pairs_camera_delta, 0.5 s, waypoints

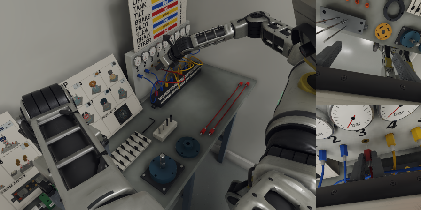R 6 -189 1067, -51 28 81, 61 -55 57, 15. L -151 160 456, 4 74 67, 57 -57 60, 110. Base. Camera 735, -4 -74 -67

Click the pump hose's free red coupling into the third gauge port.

R: position x=-11 y=-6 z=+6 rotation rx=+0.4 ry=-0.5 rz=+0.0 grip=-15 | L: position x=+0 y=+0 z=+0
